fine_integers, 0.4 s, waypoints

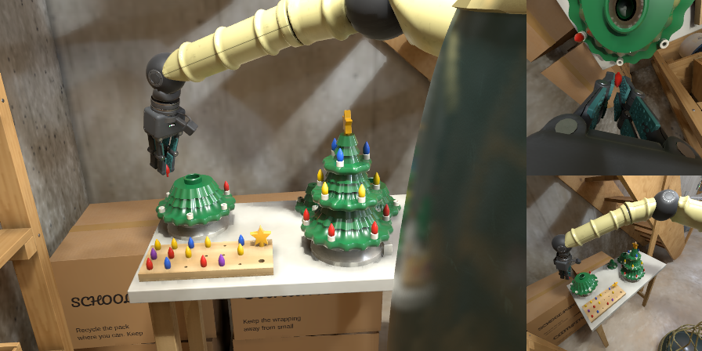R 1027 84 151, 29 11 -95, -38 93 -1, 11. Base. Camera -21 276 504, 85 -37 -36, -42 -91 -6
102696,8366,15078,-5460,27785,728,1143,0,0,0

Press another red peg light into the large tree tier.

102823,8535,11976,-5612,27748,805,0,2,2,0
